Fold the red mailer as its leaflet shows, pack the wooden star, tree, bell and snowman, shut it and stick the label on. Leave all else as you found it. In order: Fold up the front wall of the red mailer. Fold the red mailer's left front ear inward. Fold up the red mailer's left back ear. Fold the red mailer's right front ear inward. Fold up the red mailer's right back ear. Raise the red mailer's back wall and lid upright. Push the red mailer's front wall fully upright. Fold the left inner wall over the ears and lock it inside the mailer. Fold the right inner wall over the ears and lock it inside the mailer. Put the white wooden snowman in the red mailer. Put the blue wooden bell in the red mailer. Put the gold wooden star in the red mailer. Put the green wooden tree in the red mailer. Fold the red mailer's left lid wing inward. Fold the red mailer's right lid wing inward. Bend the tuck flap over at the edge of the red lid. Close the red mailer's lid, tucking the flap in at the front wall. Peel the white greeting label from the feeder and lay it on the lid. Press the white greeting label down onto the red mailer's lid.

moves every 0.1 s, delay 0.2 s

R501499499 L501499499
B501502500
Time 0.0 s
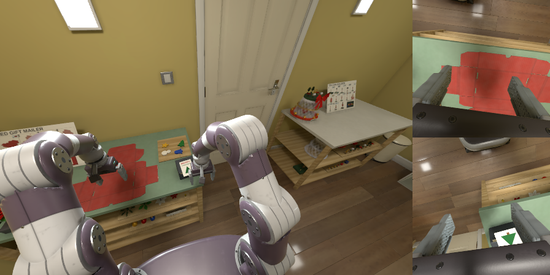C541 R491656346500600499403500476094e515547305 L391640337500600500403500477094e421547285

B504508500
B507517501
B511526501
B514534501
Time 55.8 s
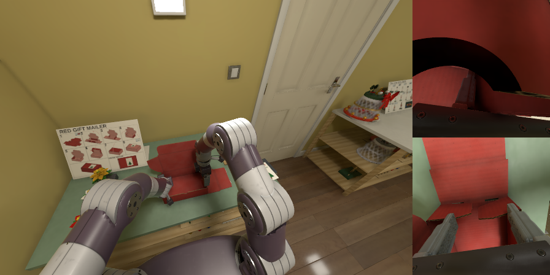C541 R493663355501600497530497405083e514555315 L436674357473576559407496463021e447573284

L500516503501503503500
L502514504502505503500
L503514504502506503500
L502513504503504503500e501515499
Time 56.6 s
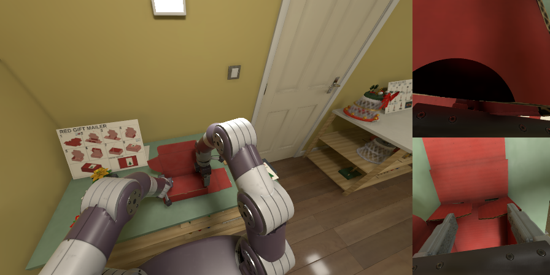C541 R494663355501600497530497405083e514555316 L437675357477578559405495470021e447573285

R502504500501506500460 L500511504
R502496500501512500460 L500509504
R501489504502517501460
R504485505502519500460 L500509504
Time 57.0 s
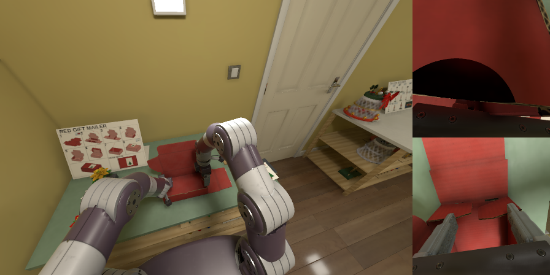C541 R494663354501600496527496404072e514555315 L437675356478578559405495470021e446572285

R512490507501519500468
R519497509501519500500
R523501510501520500500
R524501509501520500500
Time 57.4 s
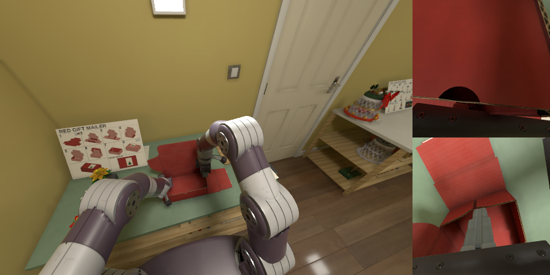C541 R497658356500600499498499400000e518551312 L437674356478577559405495471020e446573284

R524501509501520500500
R523501510501519500500
R523501510501519500500
R523502509501519500500
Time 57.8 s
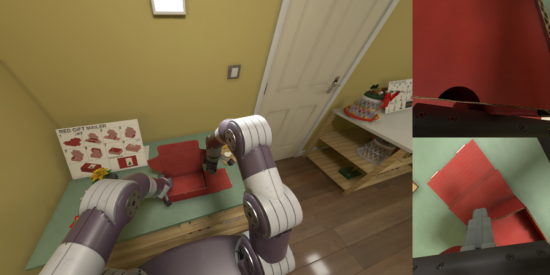C541 R506658359500600501472500404000e521551313 L437675356478577559405495471020e446573284

R523503509501520500500
R522505509501520500500
R521507509501519500500
R520509508501519500500
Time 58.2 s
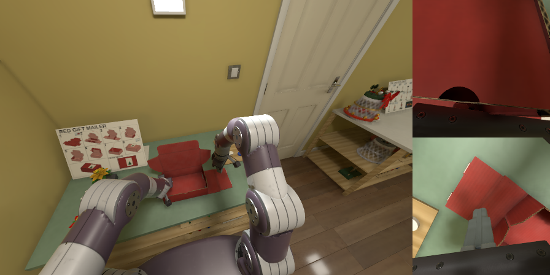C541 R516658362499600502446501416000e526551314 L437675356478577559405495471020e446573284

R518512507501520500500
R516515507501520500500
R515517506501519500500
R515518506501519500500
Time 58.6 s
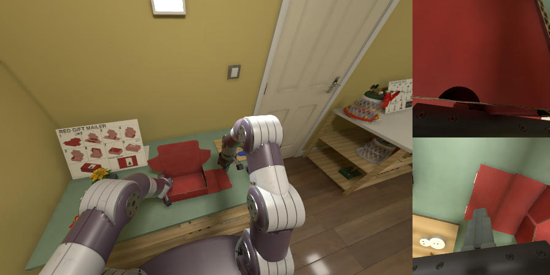C541 R524662365500600504424502435000e530553317 L437675356478577559405495471020e446573284

R514520506501519500500
R513521506501519500500
R511522505501516500500
R506517503500509499500
